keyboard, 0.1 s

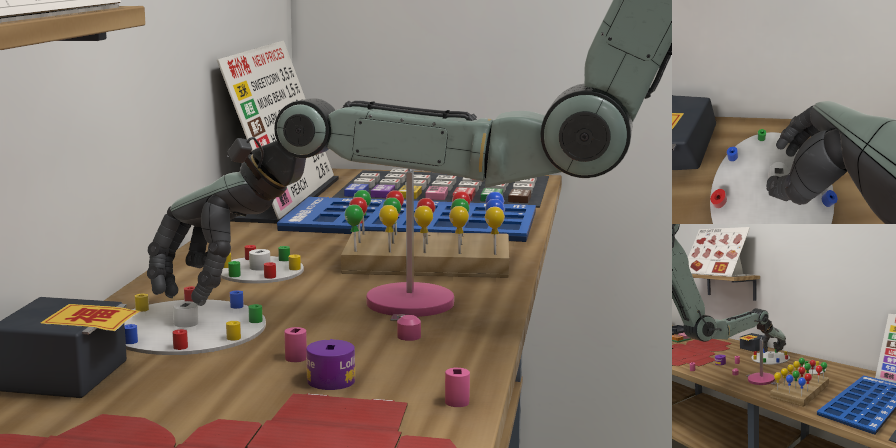R -204 420 1383, -25 91 -31, -78 0 63, 43, tips 20 25 149, 31 88 150, 8 87 150, -13 49 80. Base. Camera 1324, 0 24 97, 100 2 0

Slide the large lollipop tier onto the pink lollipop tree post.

> f9 x19 thumb 0 3 0 index 0 -4 0 middle 0 -4 0
